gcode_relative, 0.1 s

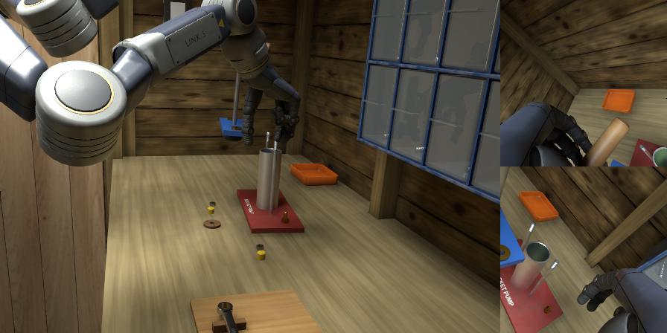R 597 -25 204, -4 2 -100, 88 48 -2, 61, tips 15 9 124, 24 85 126, 6 84 126, -10 40 66, -22 39 59. L 563 140 367, 5 0 -100, -62 -78 -3, 18, tips 15 -25 124, 21 -63 124, 3 -54 126, -13 -54 122, -28 -57 109. Base. Camera 429 -817 377, 17 95 -27, 99 -16 5

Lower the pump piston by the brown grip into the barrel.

T1 G91 G1 X0.0 Y0.0 Z0.0 A0.0 B0.0 C0.0 S60.8
T2 G91 G1 X10.9 Y-4.1 Z1.7 A0.0 B0.0 C0.0 S3.6
